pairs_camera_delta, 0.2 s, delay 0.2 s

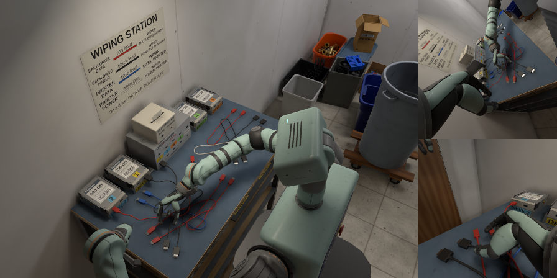R -148 300 1216, -3 100 -4, -100 -3 4, 21, tips 13 16 104, 13 62 105, 5 36 62. L -240 305 961, -17 67 72, -14 70 -69, 7, tips 13 -25 105, 13 -54 105, 5 -37 62. Base. Camera 1132, 0 -70 -71

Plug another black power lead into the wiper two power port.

R: position x=-2 y=+29 z=-14 grip=+1 thumb thumb_x=+0 thumb_y=+0 thumb_z=+0 index index_x=+0 index_y=+0 index_z=+0 middle middle_x=+0 middle_y=+0 middle_z=-1 | L: position x=+0 y=+0 z=+0 grip=+1 thumb thumb_x=+0 thumb_y=+0 thumb_z=+0 index index_x=+0 index_y=+0 index_z=+0 middle middle_x=+0 middle_y=+0 middle_z=+0
